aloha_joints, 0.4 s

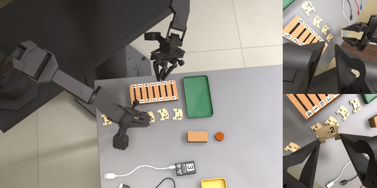R joints 27 26 93 23 51 66, 468 -194 88, 4 36 -93, 79 56 25, 45. L joints 54 31 78 12 29 -133, 415 -45 156, 31 -60 -74, -7 -79 61, 22. Camera 847 -496 1688, -26 22 -94, 63 78 1
[0.934, 0.546, 1.361, 0.208, 0.509, -2.314, 0.33, 0.467, 0.457, 1.622, 0.408, 0.895, 1.153, 0.68]

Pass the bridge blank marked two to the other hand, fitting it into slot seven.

[0.934, 0.546, 1.361, 0.208, 0.509, -2.314, 0.33, 0.547, 0.437, 1.705, 0.790, 0.732, 1.419, 0.61]
